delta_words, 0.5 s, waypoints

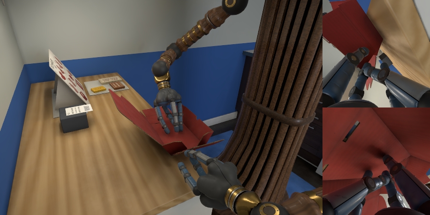R 60 496 759, 22 78 -59, 28 -63 -72, 0, tips 0 28 160, 30 5 190, -1 36 190, -31 3 189. L 107 456 480, -40 28 87, 26 95 -18, 0, tips 0 -26 162, 32 -6 189, -1 -32 189, -32 -3 190. Base. Camera 1382, 1 46 89, 100 -1 0

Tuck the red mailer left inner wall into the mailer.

R down 9 away 1 tipaway 1 tipright 1t500501498i504498501m500496499r489480501 L left 56 up 10 away 42 tipaway 11 cw 3 tipleft 3t500497497i499500500m500499501r500500500 B500500500
